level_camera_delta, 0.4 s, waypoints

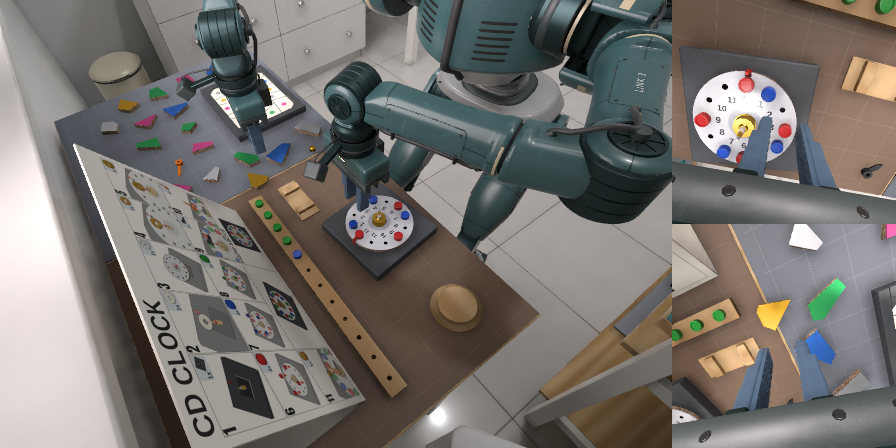R -182 477 546, 0 100 1, -42 -1 91, 25. L 4 501 417, 0 100 -1, -57 0 82, 25. Base. Camera 1332, -5 81 58, 100 6 0

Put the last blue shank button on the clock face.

R500500500 L399511427500500500500 B500500500
